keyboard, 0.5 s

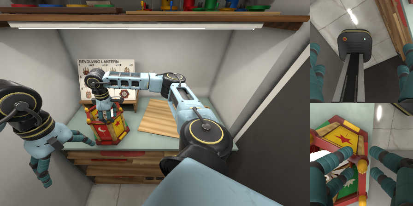R -231 426 399, -1 100 0, 1 0 -100, 22, tips 19 -19 131, 19 19 131, -19 21 132, -19 -20 132. L -261 344 157, 0 100 0, 50 0 86, 112, tips 19 66 131, 19 -66 131, -19 -66 131, -19 66 131. Base. Head -60 39. Camera 1458, 0 63 77, 100 0 0

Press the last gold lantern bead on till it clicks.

R> f14 s1 middle 0 -4 -1 L> s1
